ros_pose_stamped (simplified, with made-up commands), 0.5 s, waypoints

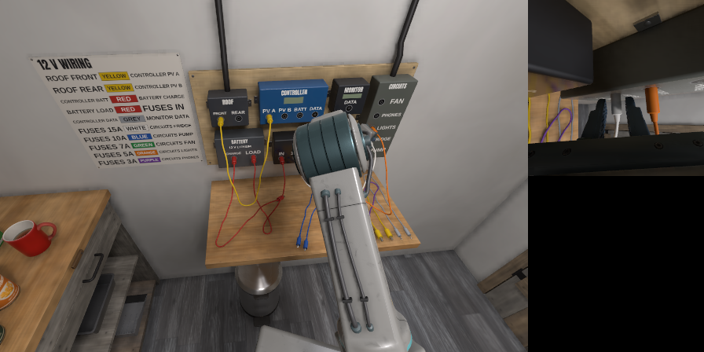R 779 -12 1083, 74 -51 -44, 19 -46 87, 25. Base. Head 15 43. Camera 3 171 1577, 71 18 -68, 25 -97 0
pose: {position: {x: 0.7794, y: -0.0118, z: 1.0831}, orientation: {x: 0.798, y: 0.286, z: 0.308, w: 0.432}}
gripper: {position: 0.0245}
base: {forward: 0.0000, left: 0.0000, turn_left: 0.000}
head: {pan: 0.254, tilt: 0.751}

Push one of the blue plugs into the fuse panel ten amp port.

pose: {position: {x: 0.6314, y: -0.0293, z: 1.0889}, orientation: {x: 0.836, y: 0.207, z: 0.244, w: 0.447}}
gripper: {position: 0.0285}
base: {forward: -0.0001, left: 0.0000, turn_left: -0.001}
